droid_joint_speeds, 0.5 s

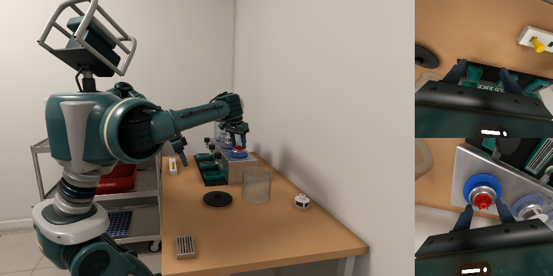R joints 100 20 -107 57 -84 73 -139, 652 -164 174, 25 -1 -97, 7 100 0, 52. L joints 106 22 -119 108 81 -50 51, 454 19 101, 26 -22 -94, 63 78 0, 76. Torso joints 362. Base. Camera -314 -783 504, 74 63 -25, 65 -76 0

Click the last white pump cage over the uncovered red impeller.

[0.14, 0.08, 0.05, 0.03, 0.04, 0.15, -0.01, 0.66, 0.00, 0.00, 0.00, 0.00, 0.00, 0.00, 0.00, 0.31, 0.000, 0.000, 0.000, 0.000]
